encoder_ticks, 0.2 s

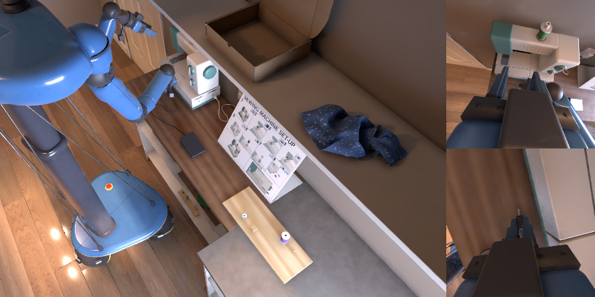R joints -16 15 74 17 -71 -51, 564 -11 819, 23 36 -90, 89 -44 5, 13. L joints -19 21 126 2 -102 -2, 577 41 1160, 66 -25 -71, -36 -93 0, 50. Torso joints 737. Base. Camera -403 -1063 2168, 48 34 -81, 57 -82 0
1865,2222,2893,2245,1244,1465,13,1836,2284,3479,2069,890,2029,50,737,0,0,2048

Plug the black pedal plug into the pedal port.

1907,2178,2988,2261,1178,1435,0,1834,2284,3479,2067,890,2030,50,737,0,0,2048
